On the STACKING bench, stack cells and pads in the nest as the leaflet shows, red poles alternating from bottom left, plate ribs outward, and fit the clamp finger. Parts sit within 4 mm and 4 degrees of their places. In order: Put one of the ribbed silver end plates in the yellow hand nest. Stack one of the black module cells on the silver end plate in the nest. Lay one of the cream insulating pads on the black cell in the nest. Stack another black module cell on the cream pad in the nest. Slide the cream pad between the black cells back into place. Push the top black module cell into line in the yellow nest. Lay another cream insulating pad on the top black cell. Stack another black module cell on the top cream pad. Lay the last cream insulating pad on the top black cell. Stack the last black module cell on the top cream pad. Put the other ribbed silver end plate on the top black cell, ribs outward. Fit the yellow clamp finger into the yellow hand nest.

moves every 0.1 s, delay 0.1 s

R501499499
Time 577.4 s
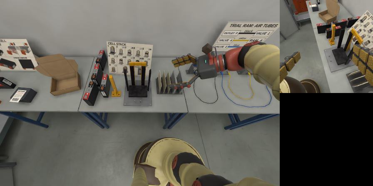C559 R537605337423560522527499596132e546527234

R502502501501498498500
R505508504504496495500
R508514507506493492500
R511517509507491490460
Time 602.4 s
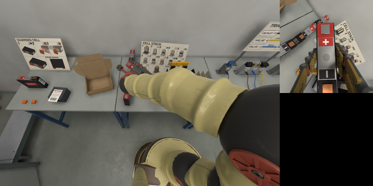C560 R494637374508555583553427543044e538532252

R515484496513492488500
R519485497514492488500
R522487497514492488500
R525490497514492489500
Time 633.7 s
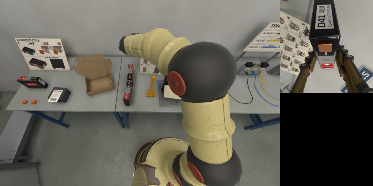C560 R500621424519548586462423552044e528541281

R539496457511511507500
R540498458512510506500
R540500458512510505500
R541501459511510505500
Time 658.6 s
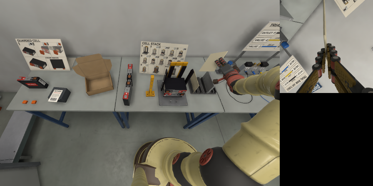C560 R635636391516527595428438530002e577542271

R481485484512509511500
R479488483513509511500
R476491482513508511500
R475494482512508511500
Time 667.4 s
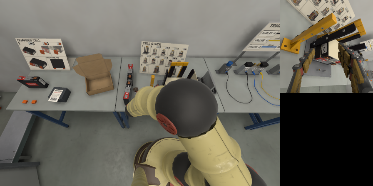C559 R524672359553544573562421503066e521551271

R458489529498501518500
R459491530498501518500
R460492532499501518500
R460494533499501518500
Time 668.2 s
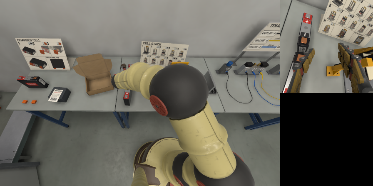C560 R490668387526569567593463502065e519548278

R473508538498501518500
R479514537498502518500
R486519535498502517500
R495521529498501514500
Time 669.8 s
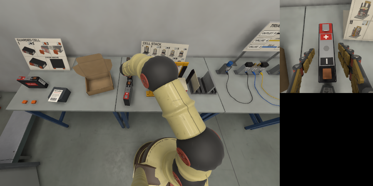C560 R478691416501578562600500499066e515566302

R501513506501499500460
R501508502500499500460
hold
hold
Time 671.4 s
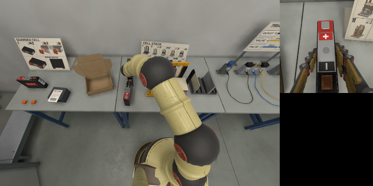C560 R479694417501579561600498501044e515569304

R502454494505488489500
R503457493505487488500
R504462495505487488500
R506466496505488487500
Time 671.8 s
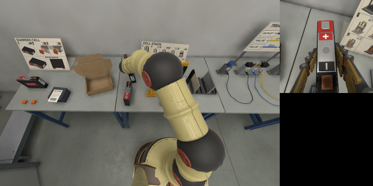C560 R480680416503576565596481518044e516560299

R507466496506488487500
R507465494507488487500
R509466492507488487500
R511466492507489487500
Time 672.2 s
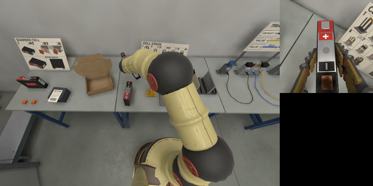C560 R482669414504569572586461533044e519555292

R513467492509489487500
R513468492510489487500
R515470490510490486500
R517469491510490486500
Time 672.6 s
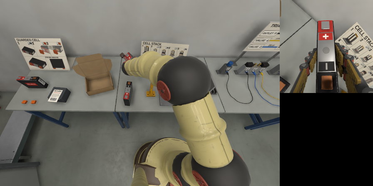C560 R487657412503560580571442541044e524551284

R520470490511491487500
R522470489512491487500
R524471488513491487500
R526470488513492487500
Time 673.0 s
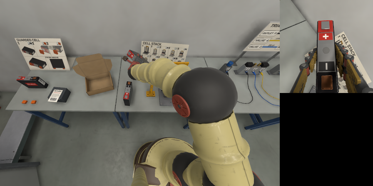C560 R495647409500547589552425540044e531549274

R530473486513492487500
R532474485514492488500
R536476483515492488500
R540476482515493488500
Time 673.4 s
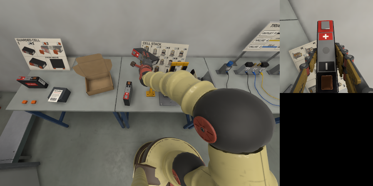C560 R507638403493531595534411531044e539549263

R544479480515493489500
R547482478515492490500
R549487476514492491500
R550489476513493492500
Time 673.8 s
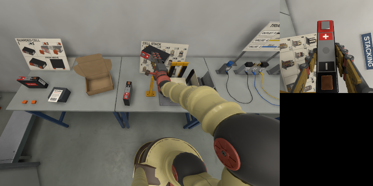C560 R525633395482514597518403517044e547551252

R549493475512494493500
R548495475512493494500
R546499474510492495500
R546501474509492495500
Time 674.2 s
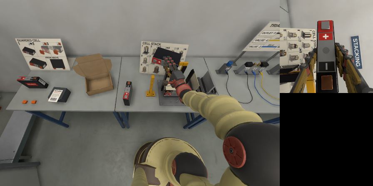C560 R545632384469503595508400506044e551552249

R545503472508491496500
R543505471507490497500
R541507470506488497500
R539509470505488497500
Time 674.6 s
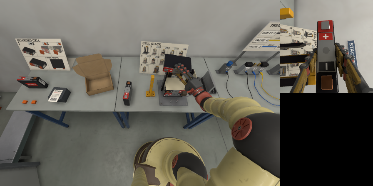C560 R562636371453500588501400501044e558554254

R533509473504489498500
R524506479504491499500
R512501489504495500500
R503497497e505513504
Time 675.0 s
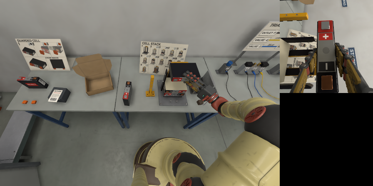C560 R574642360438502578498400500044e569558260

Re501511502
Re502509503
R500495499504500501500
Re503509504
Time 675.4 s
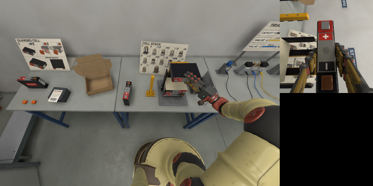C560 R574642360438501579498400500044e571559260

R501497499505500502500
R501507500
R501518500503501502500
R501520500
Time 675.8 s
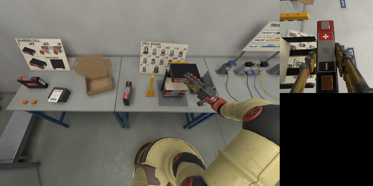C560 R575645361438499578499400498044e572562261

R500516499
R499517498
R499525498
R499535498
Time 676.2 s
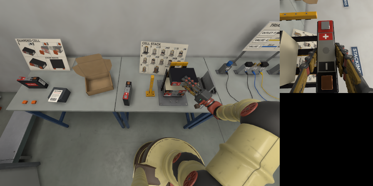C560 R575655361438499579500400499044e577567266

R500540499
R500542499
R499539498
R499529498
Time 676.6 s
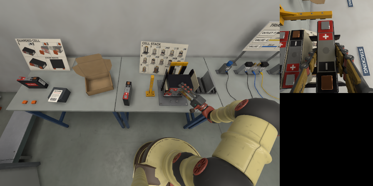C560 R575674361438499578500400499044e585579274

R499516498
R499505498
R499504498501501500517
hold
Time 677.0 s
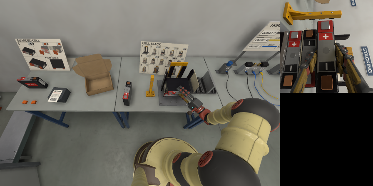C560 R574683360439499579500400499044e589586278

hold
R500498499
hold
hold
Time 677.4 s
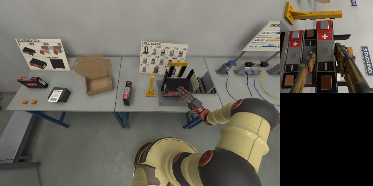C560 R575683361439499579500400499051e589587279

hold
hold
hold
hold
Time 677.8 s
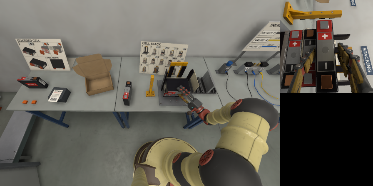C560 R575683361439498579500400498062e590587279

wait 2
R498499499
hold
R498498499
hold
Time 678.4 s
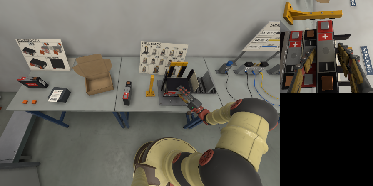C560 R574683361439498579500400498062e590588279

hold
hold
R499498490
R499498480
R499498474
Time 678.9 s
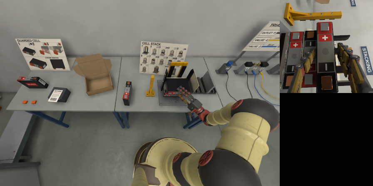C560 R574683358439498579500400498062e590587278

R499497474
R499489480500499500500
R499481488
R499482497
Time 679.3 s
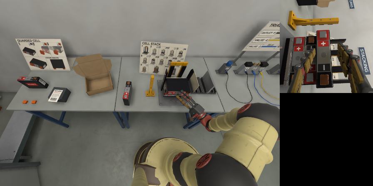C559 R574681350439498579500400498062e590584274

R500488503
R500495509
R500498514
R499500520
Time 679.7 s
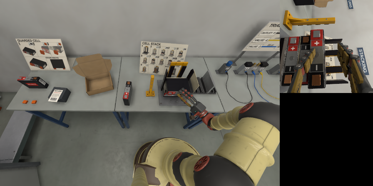C559 R575677352439499579500400498062e589580273

R499498525
R499498525
R498499519
R499499512
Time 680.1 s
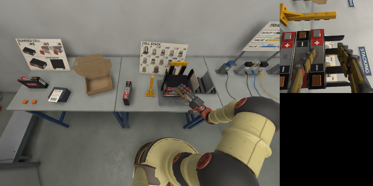C559 R574677362438498579501400498061e588582278

R499498507
R499496506
hold
hold
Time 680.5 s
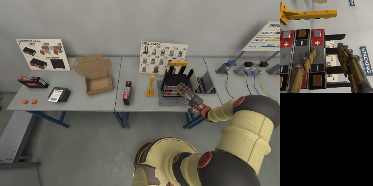C559 R574677364438499579501400500062e588582281

R499497494
R499497484502501499500
R498498477500500494500
R500497477499498487462
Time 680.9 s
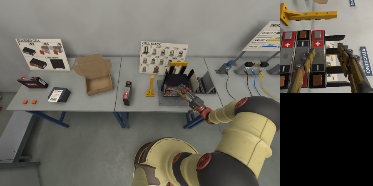C560 R574677359439500579499400500062e588581277

R503495482498498483500
R507496488497498482500
R511495493497498481500
R515494497497498481500
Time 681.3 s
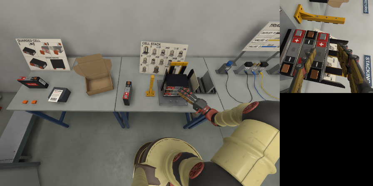C559 R577676354439518577475403502056e584572270

R519492501497498481500
R522492505497498481500
R526491510498498481500
R530490515499498481500
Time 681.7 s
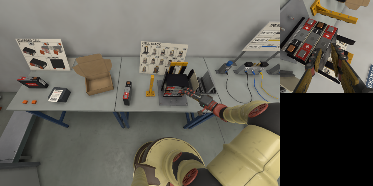C559 R585674355445537575449414505024e578564264

R533490519498498481500
R534491522498499481500
R534492525499499481500
R534493527499499481500
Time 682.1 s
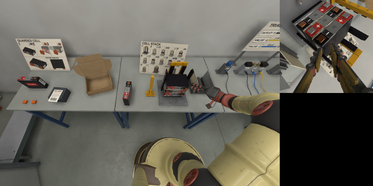C559 R599670364455552572428431505024e576560264

R533495529499499481500
R530497529499499481500
R526501528499499481500
R523502527499499481500
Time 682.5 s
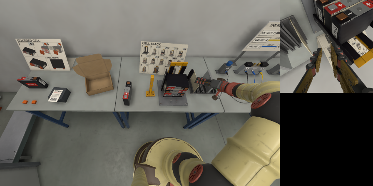C560 R613669376469564570412453503024e578559268

R518506525499499481500
R514508523499499481500
R509511520499499481500
R504512516498498482500
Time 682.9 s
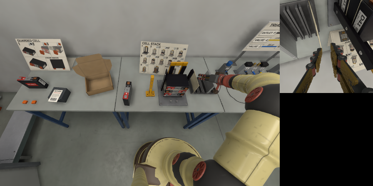C560 R621672387485572568402479502024e578560274

R500513512498499485500
R499511508499499488500
R498506503500499492500
R498501500500500497500
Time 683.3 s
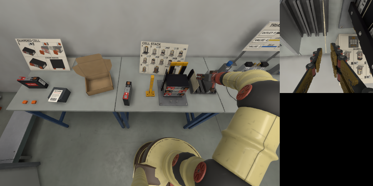C560 R622678392499575566400499499024e576562277

R499499498
hold
hold
hold
R500507502
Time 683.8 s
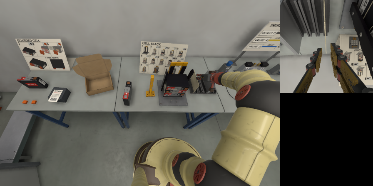C560 R622678392500575566400500500024e575562278

R500517506501501499500
R500523510
R500522511500501500500
R499519511
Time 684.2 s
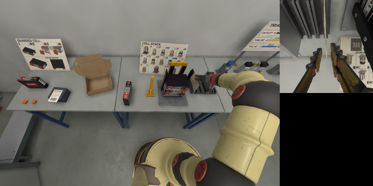C560 R622685395501575567400500501024e577567281

R499517509501500500477
R499512505
R500506502
R500500501
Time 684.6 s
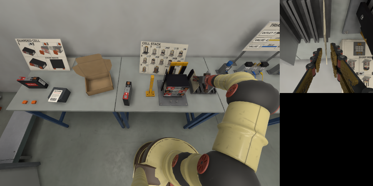C560 R622693399500575567400500501023e579573285

hold
hold
hold
hold
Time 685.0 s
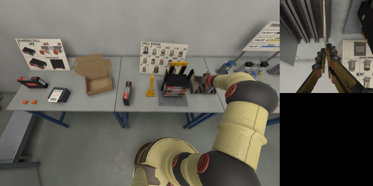C560 R622693400501574567400500501003e579573286

hold
R499487499
R500475499
R503463504501501504500
